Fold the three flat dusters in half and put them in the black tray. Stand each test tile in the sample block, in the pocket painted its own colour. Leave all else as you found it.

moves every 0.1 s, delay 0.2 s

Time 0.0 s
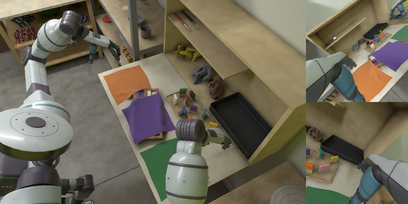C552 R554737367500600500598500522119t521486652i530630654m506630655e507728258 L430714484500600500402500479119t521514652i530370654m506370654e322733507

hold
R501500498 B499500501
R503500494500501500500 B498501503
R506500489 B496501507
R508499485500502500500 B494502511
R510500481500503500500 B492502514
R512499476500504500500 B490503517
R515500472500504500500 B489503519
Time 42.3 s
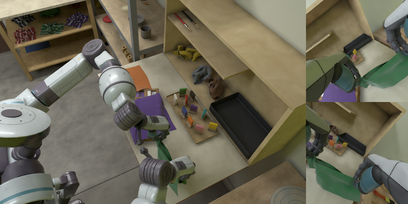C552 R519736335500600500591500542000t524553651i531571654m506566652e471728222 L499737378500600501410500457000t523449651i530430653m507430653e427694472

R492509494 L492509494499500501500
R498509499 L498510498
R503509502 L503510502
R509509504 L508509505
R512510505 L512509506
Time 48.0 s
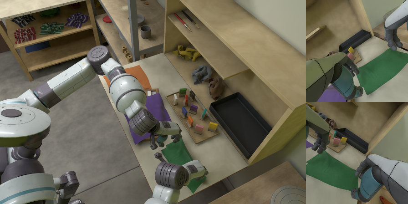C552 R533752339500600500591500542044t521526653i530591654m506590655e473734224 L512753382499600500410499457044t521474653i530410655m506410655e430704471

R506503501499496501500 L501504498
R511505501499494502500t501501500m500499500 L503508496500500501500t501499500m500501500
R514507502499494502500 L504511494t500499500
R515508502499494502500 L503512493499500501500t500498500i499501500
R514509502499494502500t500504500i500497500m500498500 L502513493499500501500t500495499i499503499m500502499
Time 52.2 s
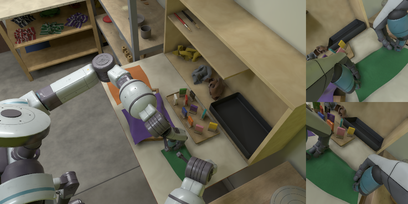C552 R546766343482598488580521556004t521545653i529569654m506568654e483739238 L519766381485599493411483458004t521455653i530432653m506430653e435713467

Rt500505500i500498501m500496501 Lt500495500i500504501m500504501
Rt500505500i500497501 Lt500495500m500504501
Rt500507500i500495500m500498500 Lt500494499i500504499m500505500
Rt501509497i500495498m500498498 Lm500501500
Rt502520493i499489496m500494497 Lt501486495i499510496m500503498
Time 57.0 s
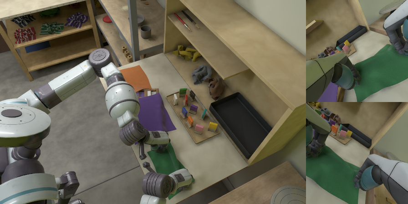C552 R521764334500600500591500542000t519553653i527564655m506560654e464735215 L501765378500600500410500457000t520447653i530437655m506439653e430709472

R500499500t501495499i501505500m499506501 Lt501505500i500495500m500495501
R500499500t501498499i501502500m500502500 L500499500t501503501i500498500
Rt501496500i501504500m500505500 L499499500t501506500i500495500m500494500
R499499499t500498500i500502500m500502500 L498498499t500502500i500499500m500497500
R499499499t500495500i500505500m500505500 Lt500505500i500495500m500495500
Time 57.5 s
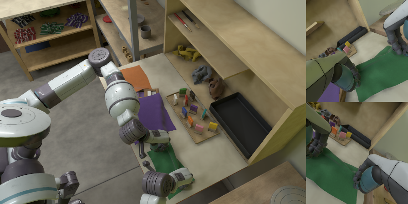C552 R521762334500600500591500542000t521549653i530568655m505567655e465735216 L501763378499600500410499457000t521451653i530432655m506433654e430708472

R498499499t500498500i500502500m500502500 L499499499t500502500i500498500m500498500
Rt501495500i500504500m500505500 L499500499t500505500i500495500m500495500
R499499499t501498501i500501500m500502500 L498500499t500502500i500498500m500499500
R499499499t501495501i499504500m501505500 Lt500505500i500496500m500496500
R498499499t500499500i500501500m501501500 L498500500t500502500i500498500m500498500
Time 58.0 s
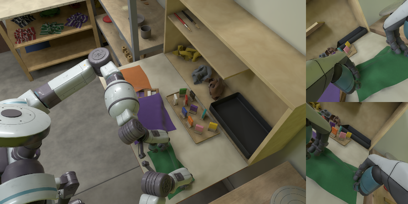C552 R520762334500600500591500542007t521544653i530572655m505571655e464734215 L501762377499600500410499457009t521457653i530427655m506427654e430708472

Rt500496500i500504500m500504500 Lt500505500i500495500m500495500
R498500500t500500499i500501500m499500500 L498499499t500502500i500498500m500498500
Rt500496500i500504500m500504500 Lt501505500i500496500m500496500
R499500499t500499500i500501500m500501500 Lt501502500i500498500m500498500
R499500499t500496500i500504500m500504500 L499500499t500505500i500495500m500495500
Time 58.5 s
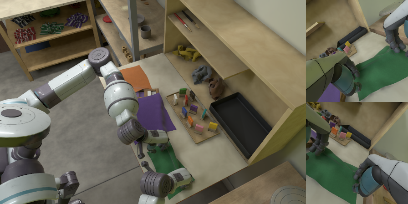C552 R520761334500600500591500542016t521540653i530576655m506576655e464734215 L500762377499600500410499457020t521462653i530422655m506422654e430708472

Rt500493500i500506500m500506500e499496499 Lt500507500i500493500m500493500
Rt500490500i500510500m500510500 Lt500510500i500490500m500490500
Rt500489500i500511500m500511500 Lt500511500i500489500m500489500
Rt500489500i500511500m500511500 Lt500511500i500489500m500489500
R500500500t500489500i500511500m500511500 Lt500510500i500491500m500491500
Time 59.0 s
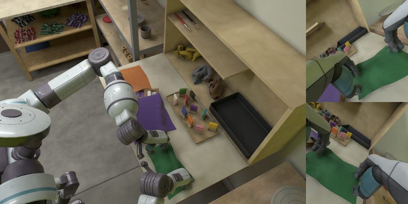C552 R519761334500600500591500542030t521533653i530583655m506583655e464733214 L499761376499600500410499457036t521470653i530414655m506414654e430707472

Rt500490500i500509500m500509500 Li500494500
hold
hold
hold
hold
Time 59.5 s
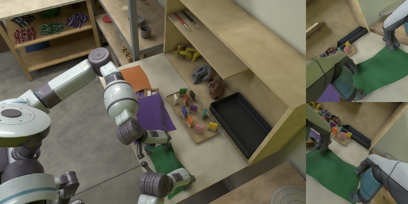C552 R519761334500600500591500542060t521518653i530598655m506599655e464733214 L499762376499600500410499457061t521483653i530401655m506401654e430708472

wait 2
R503505501499500504500 L502504501498500503500
R506509502497500507500 L504509502497500507500
R509513504496500509500 L506513503496500509500
R508513504496500509500 L506514502496500509500
R504511502497500506500 L503512501497500506500e501507500
R501510500 L500512500
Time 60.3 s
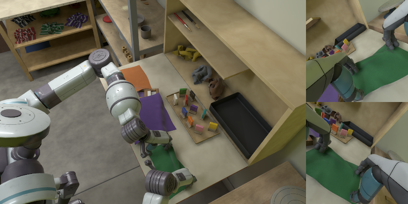C552 R521764334493600497590508542062t521517653i530599655m505599655e467735218 L500764377492600497410491457062t521483653i530401655m506401654e430710472

R500513500i500502500 L499514500m500498501
R501514500 L500516500m500498501
R500514499m501502500 L499516499i500499501
R498514498m501502501 L498515499i500498501
R496513497i500502501 L496515498499500503500m500497502
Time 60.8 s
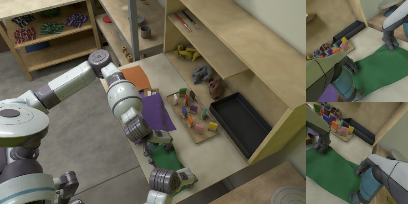C552 R521765335490599496590511542061t521516653i530598654m505598654e469735220 L501765377490599495410489457061t521483653i530402654m506402654e430711472

R494513497498500503500 L494515497
R492513496498500503500 L491515495
R490513494 L489515494499500505500
R488513493499499504500i500496500 L487515493499500505500i500504500m500503501
R487513493i500492500m500496501 L486515493i500504500m500508502
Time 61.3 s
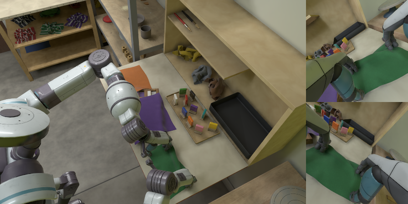C552 R520765334492600496590509542066t521516653i530604655m506602654e467735218 L499765376493600496410491457066t521483653i530397655m506397654e430711472

R486513493498500504500i500489500m500494501 L485514493498500505500i500505500m499512502e501505499
R487512494i500489500m500492501 L486514493498500505500m500517502e501506500
R488512494i500491499m500490500 L487515493m500520501e501506500
R490512494499500505500i500492499m500489500 L489514494i500499500m500523500
R492512495m500488500 L490514495497500506500m500526499
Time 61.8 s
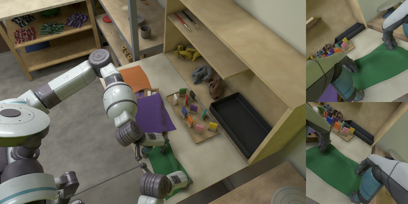C552 R515765332494600497590507542067t521516653i530601655m506606655e463734214 L494765374494600498410494457069t521484653i530402655m506387655e431710471

R493511496499500504500 L492514495497500505500m500526498
R495510497499500503500i500497500m500490500 L494513496497500504500m500523498
R496509498500500501500 L495511497498500502500
R498508498500500500500i500499501m500494501 L496510498499500501500i501503500m501508499
R498507498501500500500m500497501 L498509498500500500500m501494501
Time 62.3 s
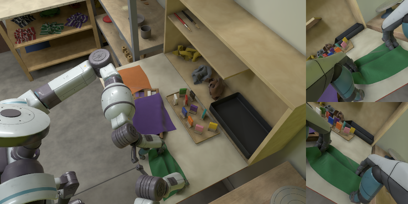C552 R512766330495600497590506543060t521516653i530596654m506598654e460733211 L491766373495600498410495458060t521484653i529399655m505408654e431709471

R498506498501500499500m500499501 L499508498501500500500i501506500m500487501
R498506498501501499500i500499500m500501500 L499507498501500500500i501507500m500485501
Ri500499500 L499506499i501508500m500486501
R500505499500500501500i500500499m500501500 Li501508500m500488501
Rm500502500 Lm500490501
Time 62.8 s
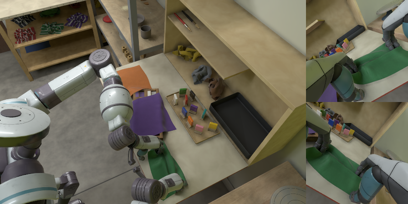C552 R511766330500600500590500543059t521516653i530597655m506595655e457732209 L490766372500600500410500457060t521483653i530397655m506408653e431709471

Ri500501500 Li500506499
Rm500503500 Lm499493501
Rm499504501 Li500506500m499494502
Li499505500
Ri500501500m499504501 Li499504500
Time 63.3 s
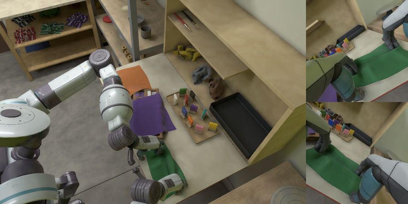C552 R511766330500600500590500543060t521516653i530598654m506596654e457732208 L490766372500600500410500457062t521483653i531402654m506400653e431709471

Lm500495502
Rt500503500i500498500m500500501 Lt500498500i499502500m500499501
R499504499t500504500m500499500 L499505500t500499500i499501500
R498503499t500501500i500499500m501500500 L498505500t501493500i499505500m500501501
R497503499t500503500i500496500m500497500 L497505500t500498500i500502500
R496503499t501507500i500495500m500497500 L496505500t500496500i500505500m500504501
R496503498t501518498i500488499m500494499 L495505499t500497500i500505500m500504501
R496503498t500499500i500499500m500500501 L495505498t500496500m500500501
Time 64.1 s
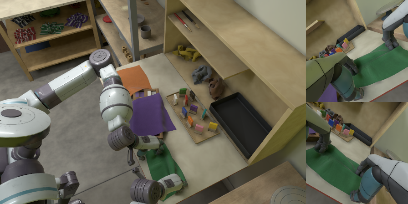C552 R511766330500600500590500543059t521519653i530599655m506598654e457731208 L490766372500600500410500457057t522479653i530402655m505400654e431709471

R497503498t499498500i500498500m500498500 L496505498i499505500m500499500
R497503498t499497501i500497501m500496501 L496505498t500497500i499506500
R497503498t500503500i500495500m500495500 L496505498t500497500
R496503498t500504500i500494500m500495500 L495505498i500502499m501500500
R496504498t500504500i500493499m500494500 L495505497t499497500
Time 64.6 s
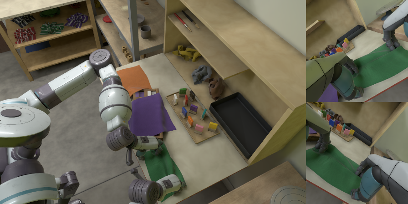C552 R509766329500600500590500543050t521524653i530595655m506594655e455731207 L489766372500600500410500457053t522475653i530405655m505398654e431709471

R496504498t500504500i500494500 L495505497t499495500
Ri500493500m500495500 L496505497t500498500i499500500m500500501
R496504498t500503500i500494500m500494500 L496505498t500497500m500500501
R496504498499500502500t500503500i500498499m500494500 L496505498m500500501
R496504498t500504500m500494500 L496505498t500496500
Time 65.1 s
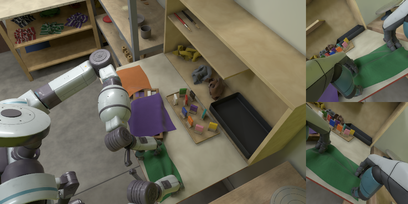C552 R508766328500600500590500543038t521530653i530590655m506587655e454730206 L487766371500600500410500457049t522470653i530405654m506395654e431709471

R497505498t500504500m500494499 L496505498t500493500m501500500
R496505498t500504500m500497500 L496506498499500503500t500492500e500499500
R496505498t500504500i500501500m500500499 L496506498t500494500i500501500m500501500
R496505498t500505500m500501500 L496506498t500494498i500509499m500506500
R496505498499500502500 L495506497t501485495i499517498m500511500
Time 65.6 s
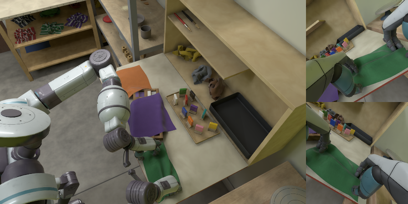C552 R506766328499600500590501543029t522535653i530588654m506581655e454730206 L486766371499600500410500457047t522464653i530403655m506391654e431709470

R496505498t500504500i500501500 L495506497t502480492i499522496m500514499
R495505497t500504500m500499500 L495506497
R495505497m500499500 L495506497t501489496i500511498m500511500
Rt499503500i501500500m500499500 Lm501509500
Rt499503500i501500500 Lt500495499i500506499m501509500
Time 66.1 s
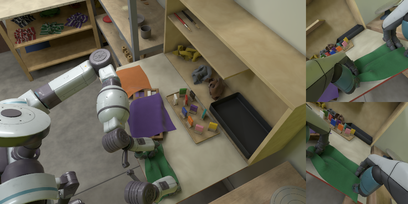C552 R505766327499600499590501543026t522541653i530592654m506584655e453730205 L484766370499600500410499457013t524444646i529422652m505398653e432708470

Rt500503500i500500501 Lt500494498i500507498m501509500
Rt500503500i499500500 Lt500493498i500508498m500509500
Rt500503500i499500500 Lt500493498i500509498
Rt500503500i500500499 Lt500492498m500507500
Rt500503500 Lt501491497i500510497m500507500
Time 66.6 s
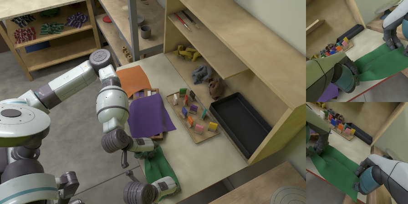C552 R504766327499600500590501543022t521546653i530594655m506583655e452729205 L484766370499600500410499457008t524442647i529422652m506405653e432708470

Rt500503500 Lt501490497i500512497
Rt500503500i500501501 Lt501490496i500513496m500505500
Rt500503500 Lt501489496
Rt500504500 Li500514495m500504499
Rt500505500 Lt500488495
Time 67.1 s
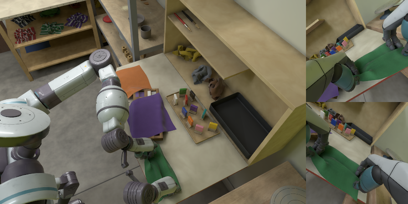C552 R504766327499600499590501543019t522550653i530595654m506584654e452729205 L483766370498600500410499457003t524441648i530422653m506412653e432708470

Rt501510496i500493499m500496499 Li499515495
Rt502519492i500486498m500492498
Rt499497500i500499500m500499500 Lm500501500
Rt499494503m500498500
Rm500497501
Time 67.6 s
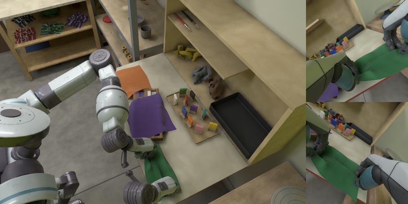C552 R504766327499600500590501543004t523562650i529591654m506581654e452729205 L483766369498600500410498457001t524440648i529421653m506415652e432709470

Li500516495
Rm500496500 Lm500501500
Rm500495500
Rm500495500 Lt501488495
Rm500495500
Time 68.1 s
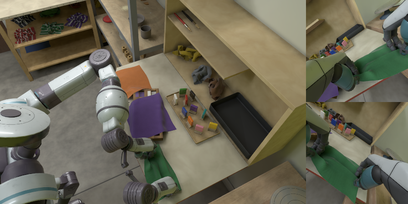C552 R504766327499600499590502543007t521556653i529590654m506577654e452729205 L483766369498600499410498457001t523440648i529421654m506416652e432709470

Rt501506498i500496500m500498499
R501505500499500503500t502517493i500489498m500495497 L500505500i500517495
R501505501498500505500t503525488i500483497m501491496 L500504500
R501505501497500506500
R501505501497500505500t501516492i500488497 L501503500t501487494m500501500
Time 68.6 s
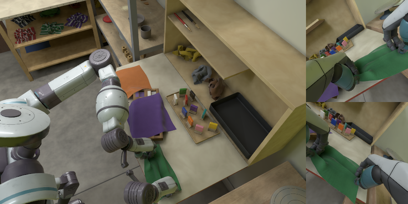C552 R504766327497600499590503543000t523564650i529586654m506574654e453730205 L483766369498600499410498457000t523440648i529421654m506417652e432709470

R500505500497500505500i500488497m500493497
R500506500497500505500 L500503499
Rm500493497 Li500517494
Rt501516492
hold
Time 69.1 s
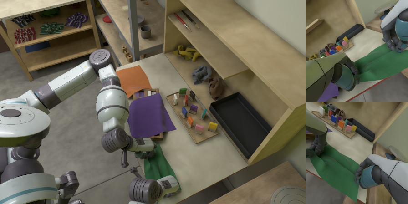C552 R505766327490599496590510542000t524566650i529584653m506572653e457731208 L483766369498600499410498457000t524440648i529421654m506418652e432709470

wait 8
R499504500500500500500 L501499500
R500502500500500499500 L501495500500500500500
R500498500500499498500 L502490501500500499500
R501495501501499498500 L502487501
R502491501501500498500m501493497 L502485502501500499500
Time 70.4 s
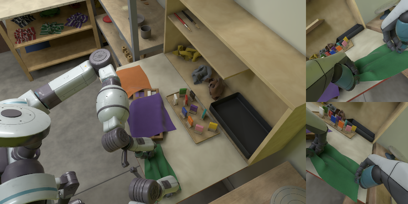C552 R505766327492600496590509542000t524566650i529584653m506572653e456731208 L483765369498600499410498457000t524440648i530421654m506418652e432708470

R503489502501500497500 L503484502501500499500
R504486503501500498500 L504481502e497487501
R504484503501500498500e504496503 L505478503e495487501
R506480504 L507472505
R508476504 L509469506
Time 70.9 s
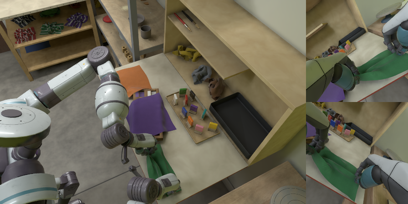C552 R506761328495600498590505543000t524566650i530584653m506572653e457731208 L485757370499600500410500457000t524440648i530421654m506418652e431704470

R509473506501500499500 L510465507e494481500
R510471506 L512464507e493479501
R511469506 L513462507
R512469507500500499500 L514462508
R513471508500500498500 L514464509
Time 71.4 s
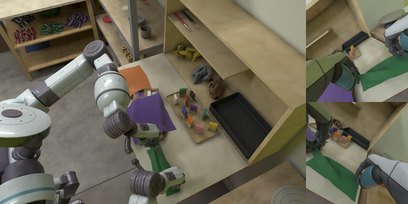C552 R511748330497600499591503542000t524566650i530584653m506572653e462730212 L490740373499600500410499457000t524440648i530421654m506418652e428696471

R514472508 L515466509
R513474507 L515470508e496486498
R514476507501500499500 L515472507e496486498
R514479508501500498500 L515476507500500499500e497488497
R516480508501500497500 L517479508501500498500
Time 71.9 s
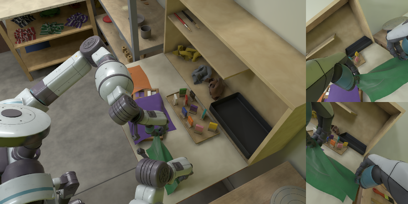C552 R517734334499600499591501542000t524566650i530584653m506572653e470728221 L497723378499600500410499457000t524440648i530421654m506418652e426688470

R518482509 L519482509501500497500
R520483509501500497500e511495514 L520483510501500497500
R520484510e510494512 L520484510501500497500
R520484509501500497500e510496513 L520484510501500497500
R519485509501500497500e510496514 L519485509501500497500
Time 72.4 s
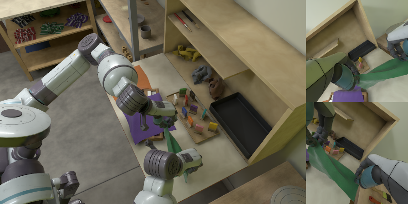C552 R526724338503600501591497542000t524566650i530584653m506572653e477727228 L507713382502600501410503457000t524440648i530421654m506418652e425684468

R518487508501500497500e509498513 L518487509501500497500
R516489508501500497500e507498510 L516489507502500497500
R513490506 L513492506
R508494504501500498500 L508494503
L502498502500500499500
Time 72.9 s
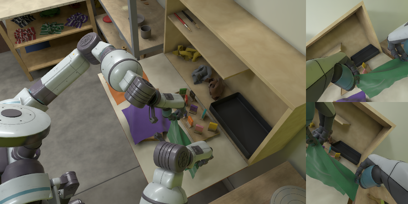C552 R536717343507600503590493542000t524566650i530584653m506572653e482725235 L516706386506600504410507457000t524440648i530421654m506418652e425681467

R500500500
hold
L500500500
hold
hold
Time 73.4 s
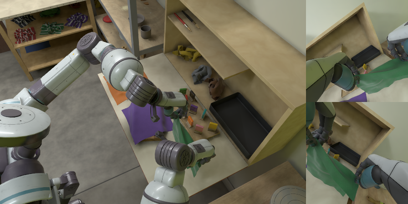C552 R537716343508600503590491542000t524565650i530584653m506572653e482724236 L517705387507600504410508457000t524440648i530421654m506418652e425681466

hold
hold
hold
hold
hold
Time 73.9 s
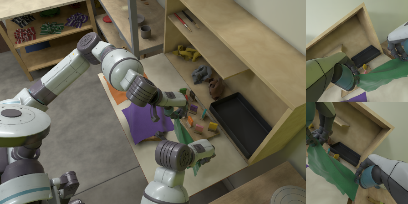C552 R537716343508600503590491542000t524565650i530584653m506572653e482724236 L517705387507600504410508457000t524440648i530421654m506418652e425681466

hold
hold
hold
hold
hold
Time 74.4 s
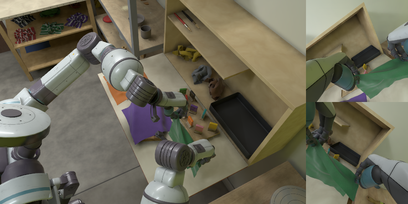C552 R537716343508600503590491542000t524565650i530584653m506572653e482724236 L517705387507600504410508457000t524440648i530421654m506418652e425681466

hold
hold
hold
hold
R492501496500500501500 L492500496500500501500
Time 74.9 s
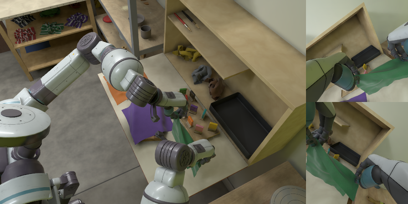C552 R537716343508600503590491542000t524565650i530584653m506572653e482724236 L517705387507600504410508457000t524440648i530421654m506418652e425681466

R483501491 L484501491
R475501486500500501500 L475500486499500501500
R470500484499500502500 L470500483499500501500e497496501
R466501482 L466500482499500502500e496493500
R464501482499500502500 L464501481e497492498
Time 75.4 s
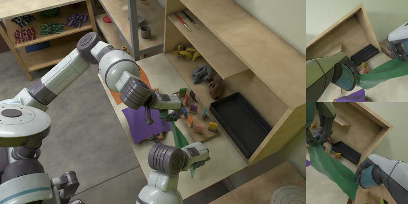C552 R530717340507600503590492542000t524565650i530584653m506572653e480724232 L510706383506600503410507457000t524440648i530421654m506418652e425681467

R463502481499500502500 L463501480499500503500e498493498
R463502480499500503500 L463501479e499493497
R464502481 L465501480499500503500e500494496
R466502482499500503500 L467502482e500493495
R471503485 L471502484499500503500e500493495
